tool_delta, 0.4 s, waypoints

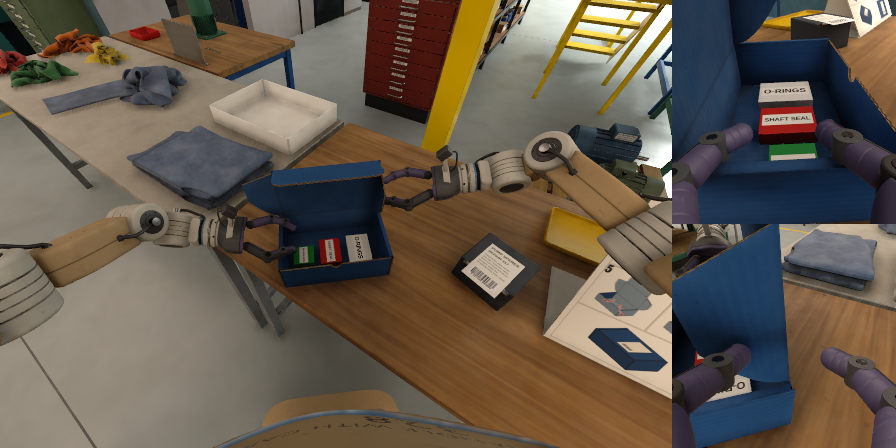R 117 418 448, -93 34 16, 17 0 99, 49, tips 0 -32 145, 0 34 147. L -105 485 363, 97 24 9, 9 0 -100, 44, tips 0 31 146, 0 -30 147. Base. Head -6 50. Camera 565, 0 77 64, 100 0 0

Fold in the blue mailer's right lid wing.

R509500527501500500489t500506501i500493500 L491503502501500500499t500500500i500500500 B500500499 E498500
